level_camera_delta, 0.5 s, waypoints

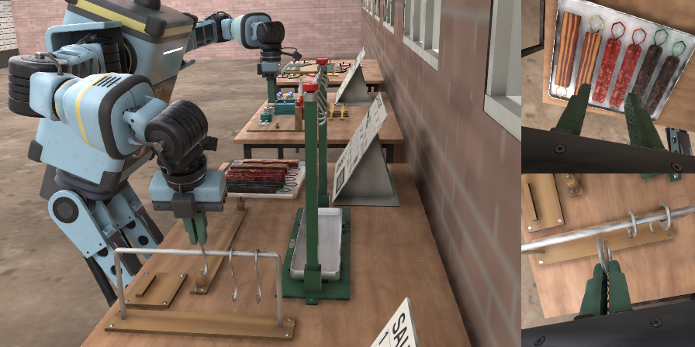R -118 369 879, 5 94 34, 99 0 -15, 4. L 28 302 1861, 0 100 1, -15 1 -99, 40. Base. Camera 576, -1 29 96, 100 4 0

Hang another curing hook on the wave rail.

R523452499496523502496 L500500500 B500500500
